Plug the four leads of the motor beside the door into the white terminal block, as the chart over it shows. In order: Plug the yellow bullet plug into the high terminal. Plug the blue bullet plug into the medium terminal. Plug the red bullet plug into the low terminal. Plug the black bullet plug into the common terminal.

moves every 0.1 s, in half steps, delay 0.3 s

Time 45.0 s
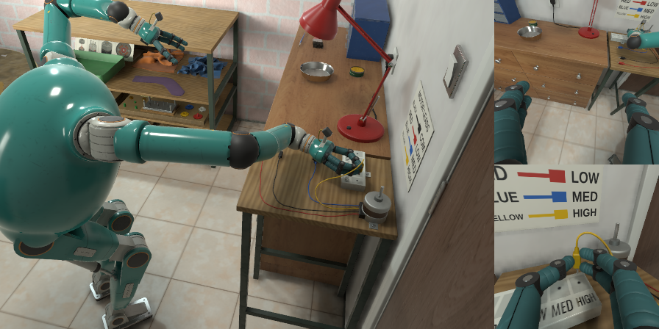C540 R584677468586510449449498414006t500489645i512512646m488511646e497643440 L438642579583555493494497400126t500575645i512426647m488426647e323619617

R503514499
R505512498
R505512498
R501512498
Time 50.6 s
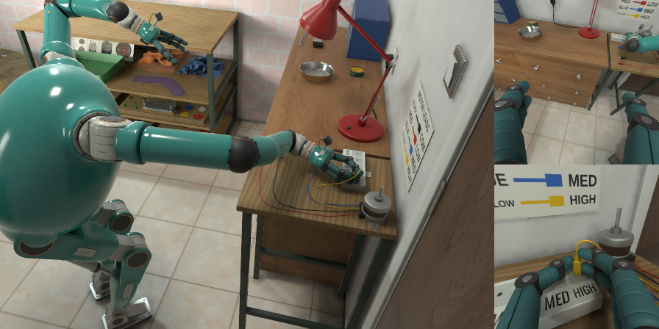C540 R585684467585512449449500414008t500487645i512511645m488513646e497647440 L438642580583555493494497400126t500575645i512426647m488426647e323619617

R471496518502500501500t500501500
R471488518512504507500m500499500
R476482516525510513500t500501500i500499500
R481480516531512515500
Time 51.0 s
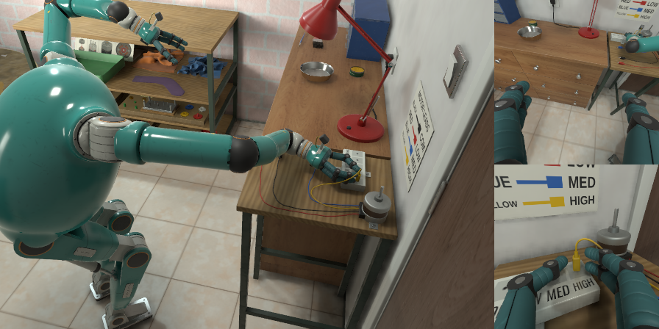C540 R582683468585512449449500414023t500479646i512519647m488519647e497646439 L438642579583555493494497400126t500575645i512426647m488426647e323619617

R481482516530514517500
R481482520530514517500
R480484522530512517500
R481486520530512517500
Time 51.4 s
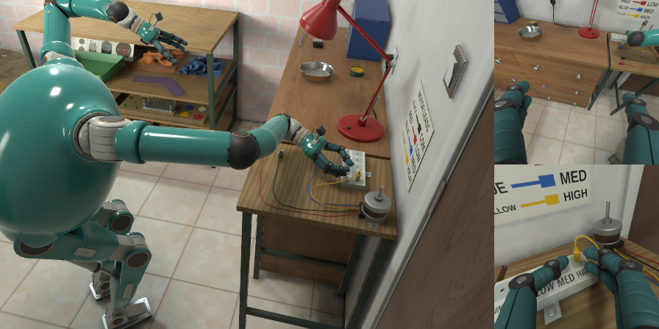C540 R576680472580529448443511419021t500480646i512519647m488519647e497643439 L438642579583555493494497400126t500575645i512426647m488426647e323619617

R483484519530514517500
R485486522528516516500
R485490522527516518500
R485490522527516518500e498484514
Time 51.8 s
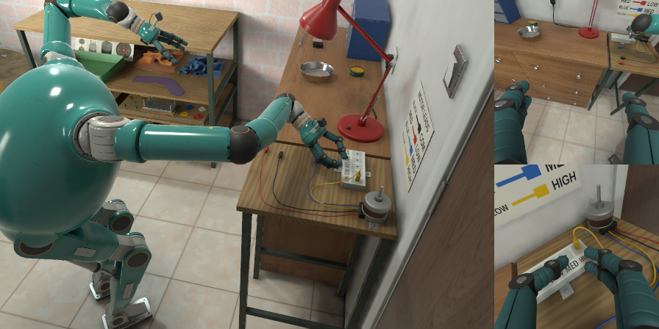C540 R572677477570551450433521428021t500480646i512519647m488519647e497640440 L438642579583555493494497400126t500575645i512426647m488426647e323619617

R485490522528516516500
R485494520528516516500
R486498518528518516500
R488496519528518516500
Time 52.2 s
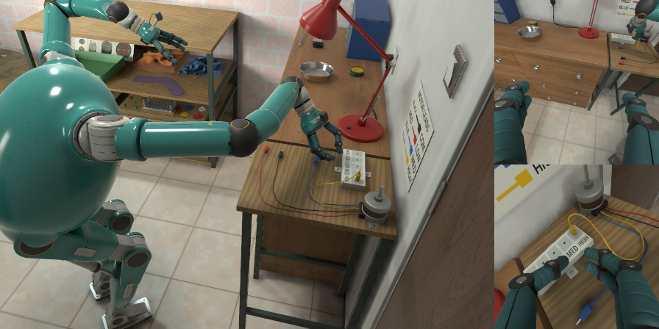C540 R568675482556570455422526442021t500480646i512519647m488519647e497637444 L438642579583555493494497400126t500575645i512426647m488426647e323619617

R488498519525518517500
R490500520525518517500
R491502518526520515500
R491504516527520513500
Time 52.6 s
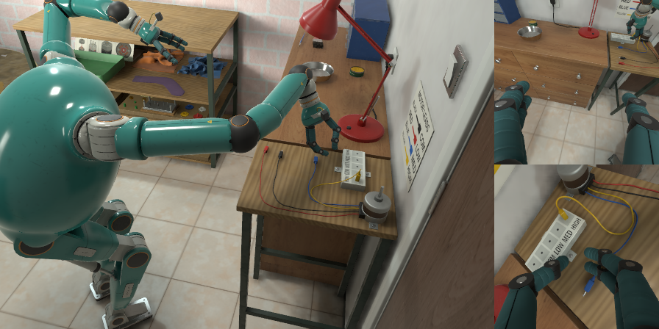C540 R564675486541584466413526459021t500480646i512519647m488519647e497636446 L438642579583555493494497400126t500575645i512426647m488426647e323619617

R492506514527520513500
R493506512526520515500
R493508512526522515500
R494512510527522513500
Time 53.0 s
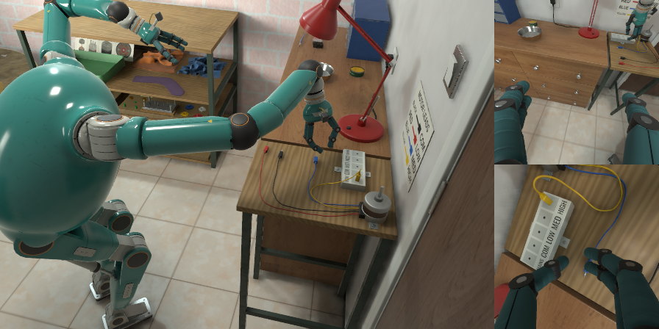C540 R562675491527594479405522478021t500480646i512519647m488519647e497636449 L438642579583555493494497400126t500575645i512426647m488426647e323619617

R494514508527520513500
R495514507527520513500
R497518507525520513500
R498526506516514509500
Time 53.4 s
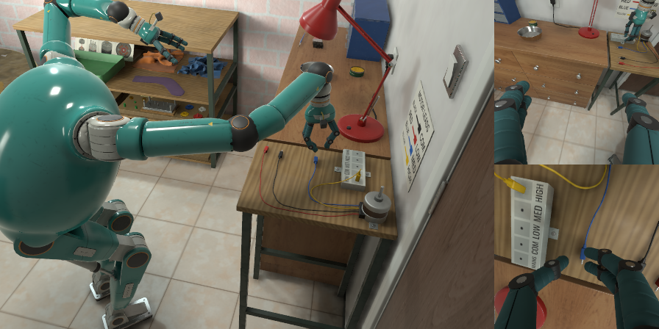C540 R560678493514599495401514497021t500480646i512519647m488519647e497638449 L438642580583555493494497400126t500575645i512426647m488426647e323619617

R496532505507508503500
R497522503
hold
hold
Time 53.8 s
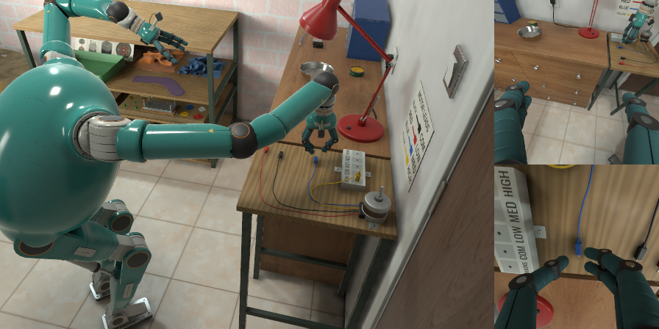C540 R559683495507599509401506511021t500480646i512519647m488519647e497641447 L438642579583555493494497400126t500575645i512426647m488426647e323619617

R500516500
R500530500502498501500
R500532500
R500524500
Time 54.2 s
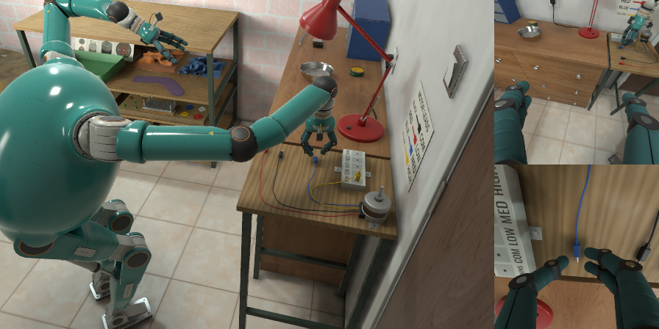C540 R559685496507599510401506512021t500480646i512519647m488519647e497643446 L438642579583555493494497400126t500575645i512426647m488426647e323619617

R500518500
R500512500
R500506500
hold
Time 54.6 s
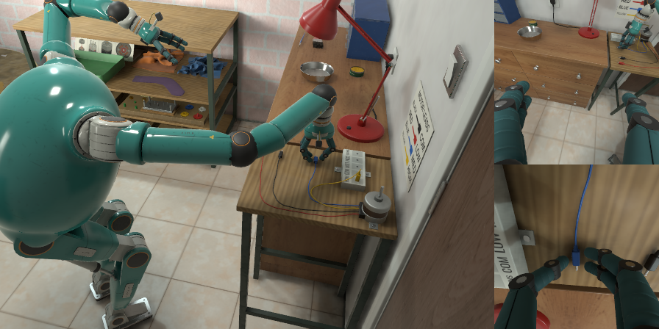C540 R559691496507599510401506511021t500480646i512519647m488519647e497646445 L438642579583555493494497400126t500575645i512426647m488426647e323619617

hold
Rt500505500i500495500m500494500
R503500499
Rt500505500m500494500
R500500500t500505500i500495500m500494500
Rt500505500i500495500m500494500
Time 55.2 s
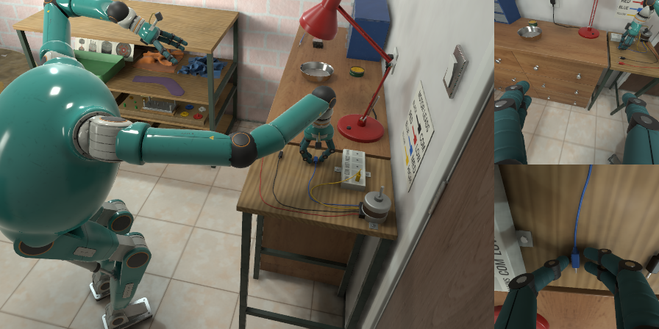C540 R559692496507599510401506511019t500481646i512518646m488517647e497647444 L438642579583555493494497400126t500575645i512426647m488426647e323619617

Rt500500499i500498500m500498499
Rt500505498i500497499m500496498
Rt500510495i500494497m500492496
Rt500515494i500491496m500490496
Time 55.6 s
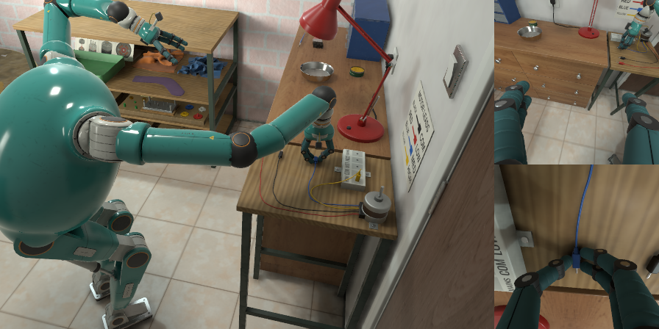C540 R559692495507599510401506511009t500486646i512513647m488511648e497647444 L438642579583555493494497400126t500575645i512426647m488426647e323619617

R500498500t500513494
R500490500t500513495i500491496m500490496
R500482500
R500472500
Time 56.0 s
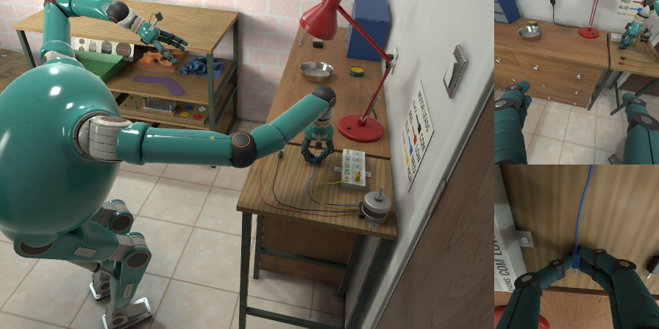C540 R559692495507599510401506511007t500487645i512512646m488511647e497647444 L438642579583555493494497400126t500575645i512426647m488426647e323619617

R500466500
R500478500
R500494500
hold
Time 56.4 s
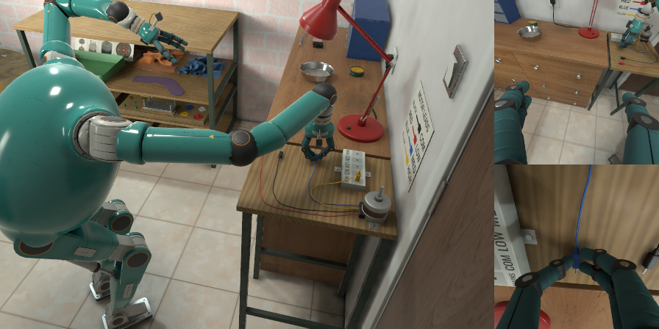C540 R559688495507599510401506511007t500487645i512512646m488511647e497645445 L438642579583555493494497400126t500575645i512426647m488426647e323619617

R500500500
R500498500498498499500t500515493i500488495m500487495
R502486501487492495500t500523488i500482492m500481491
R502476501478482491500t500525486i500480491m500479490
R502474501473478487500t500526486i500479490e502470522
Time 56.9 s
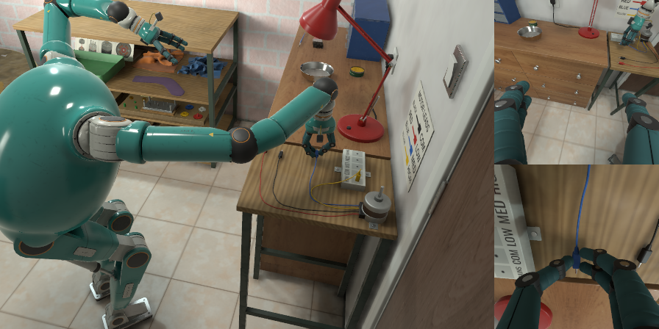C540 R559685495507599510401506511007t500487645i512512646m488511647e497644445 L438642579583555493494497400126t500575645i512426647m488426647e323619617

R505476498471478486500e500474522
R508476497473478487500t500525486m500479489
R508478497473478487500
R509480493471478486500
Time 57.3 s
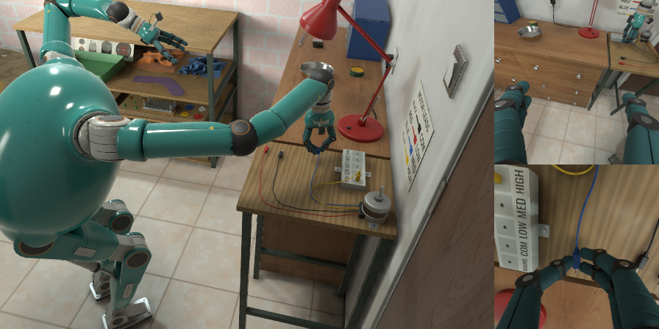C540 R559681495512599498401512499006t500488645i512512646m488510647e497640449 L438642580583555493494497400126t500575645i512426647m488426647e323619617

R512480492472480484500
R513484490474480485500
R513486490474480485500
R516488487472480484500
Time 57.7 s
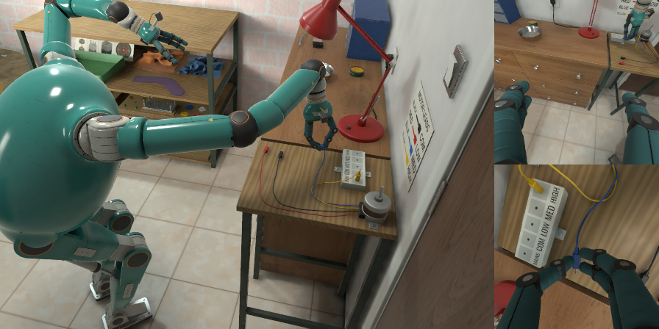C540 R562676494524595480404520479006t500488645i512512646m488510647e497636453 L438642579583555493494497400126t500575645i512426647m488426647e323620617

R518490488472480484500
R519492486472480484500
R519492484472482484500
R519496484472484484500
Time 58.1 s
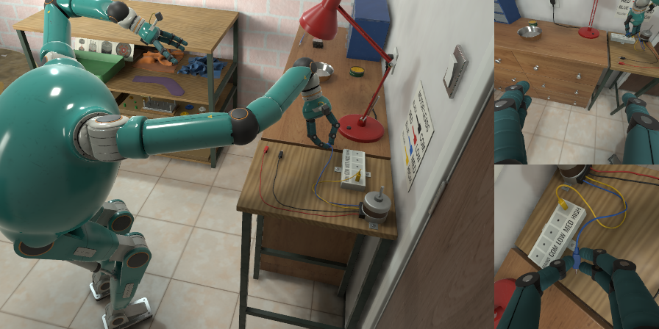C540 R565673491539585466412525460006t500488645i512512646m488510647e497635453 L438642579583555493494497400126t500575645i512426647m488426647e323620617

R519498484472482484500
R521500485470482483500
R522502483470484483500
R522504483470486483500
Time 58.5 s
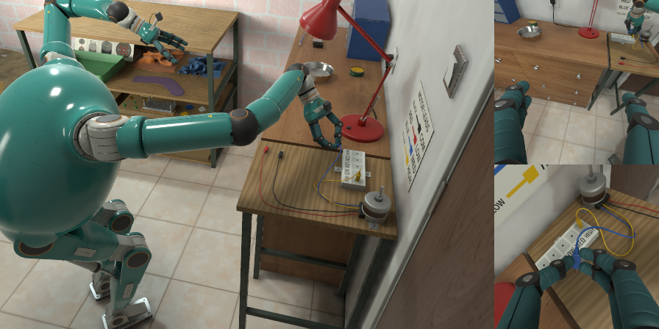C540 R570671487554571455421524443006t500488645i512512646m488510647e497635452 L438642579583555493494497400126t500575645i512426647m488426647e323620617

R522506483470486483500
R520508482470486483500
R520510482470486483500
R519514484469486485500
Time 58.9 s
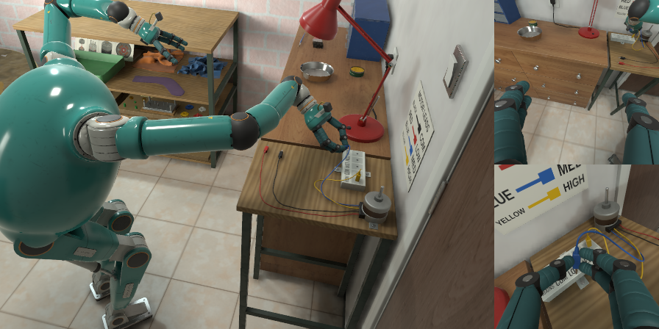C540 R575670483568552448432518429006t500488645i512512646m488510647e497637450 L438642579583555493494497400126t500575645i512426647m488426647e323620617

R519516486469486485500
R519518486469486485500
R517520485469488485500
R518526488479492489500
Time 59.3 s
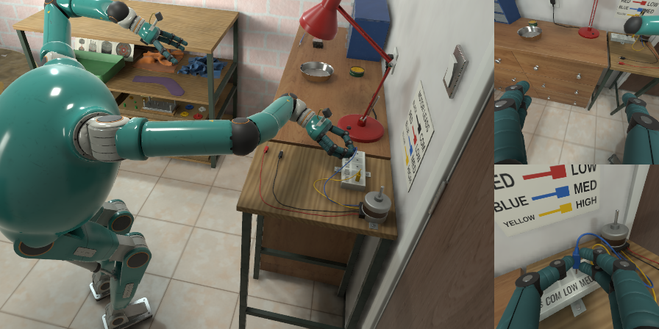C540 R580672480579531446442508419006t500488645i512512646m488510647e497640448 L438642579583555493494497400126t500575645i512426647m488426647e323620617

R517528490491496496500
R509520493
Re500498504
R500500500500500500500
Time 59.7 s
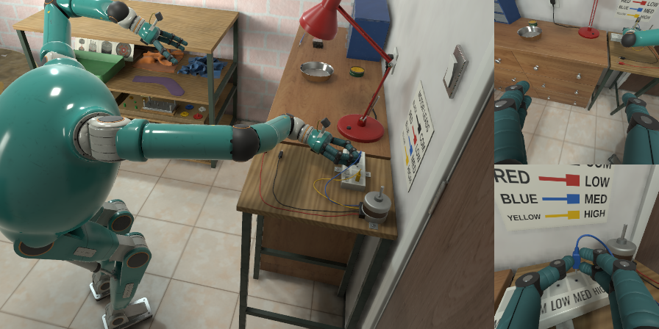C540 R584676477585511449449495414006t500488645i512512646m488510647e497644447 L438642579583555493494497400126t500575645i512426647m488426647e323620617

hold
hold
hold
R497506501
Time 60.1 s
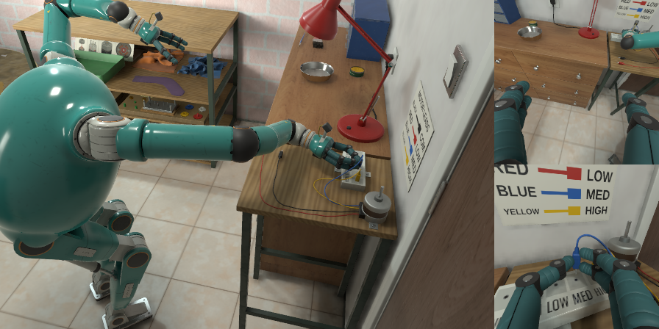C540 R585678476586510449450494414006t500488645i512512646m488510647e497645448 L438642579583555493494497400126t500575645i512426647m488426647e323619617

R497514501499500497500
R499516502
R502512501
R503510497
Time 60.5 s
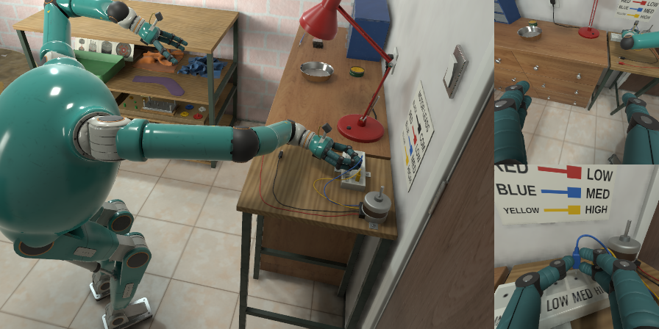C540 R585680476586510449450494414006t500488645i512512646m488510647e497645448 L438642579583555493494497400126t500575645i512426647m488426647e323619617

R506512496
R503512499
R500512500
R500516500
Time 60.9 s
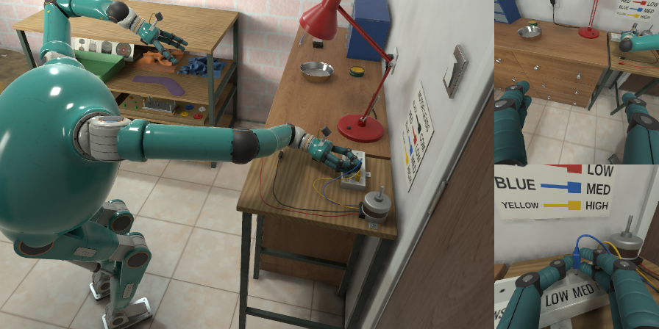C540 R585682476586509449450494414006t500488645i512512646m488510647e497647449 L438642579583555493494497400126t500575645i512426647m488426647e323619617

R500520500
hold
hold
Ri500478489m500479490
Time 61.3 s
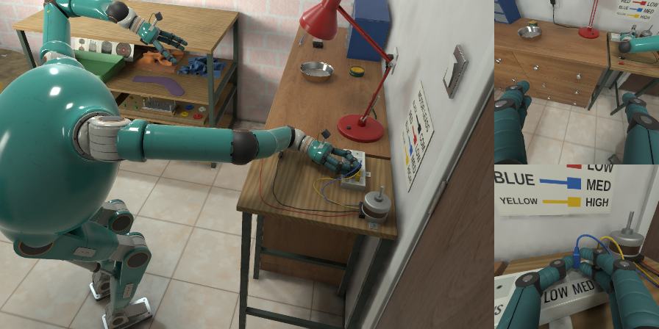C540 R585684476586509449449494414006t500488645i512512646m488510646e497648449 L438642579583555493494497400126t500575645i512426647m488426647e323619617

hold
Rt500519491i500483492m500484493
R502506501t500507497i500494498m500494498
R502502501t500499500i500501500m500501500
Rt500498500i500502500m500502500
R501500498501500503500t500497500i500503500m500503500
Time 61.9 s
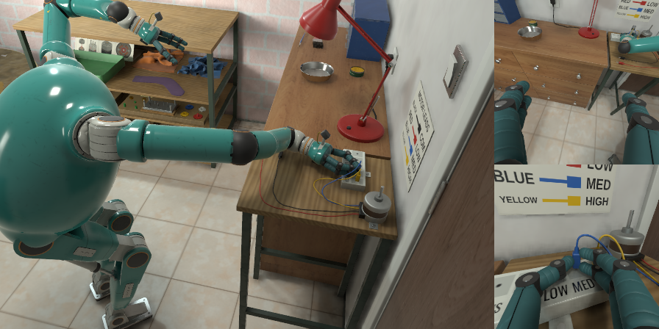C540 R585685476586508449449495414006t500488645i512512646m488510647e497649450 L438642579583555493494497400126t500575645i512426647m488426647e323619617

R504492495506502500500
R507484494512502498500
R506486496510500497500m500502500
R503494499504500500500
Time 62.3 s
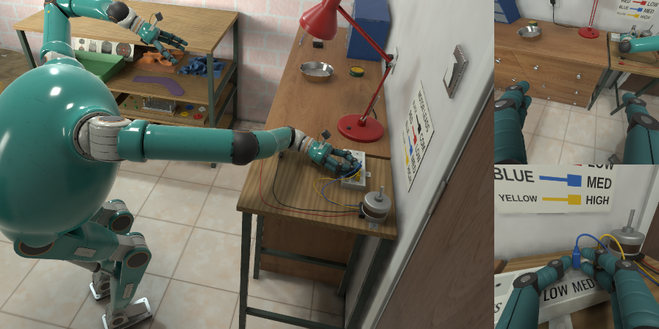C540 R586685476586510449449495414012t500485645i512514647m488513647e497649449 L438642579583555493494497400126t500575645i512426647m488426647e323619617

hold
R499500502
Rt500499500
hold
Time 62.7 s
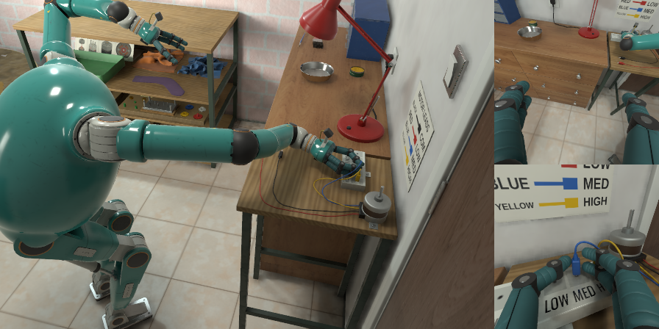C540 R586682475585512449449500414014t500484645i512515647m488515647e497647448 L438642579583555493494497400126t500575645i512426647m488426647e323619617

Rt500504500i500495500m500494499
hold
Ri500495500m500494500
Rt500499500i500495500m500500499
Ri500495500m500500499
Ri500495500
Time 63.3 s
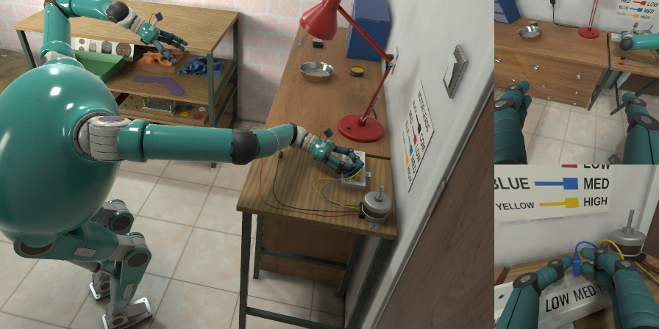C540 R586682475585512449449500414010t500486645i512512647m488512647e497647448 L438642579583555493494497400126t500575645i512426647m488426647e323619617

Rt500506498i500497499m500496499
Rt500517493i500490495m500488496
Rt500526487i500483491m500481492
Rt500528485i500479489m500479490
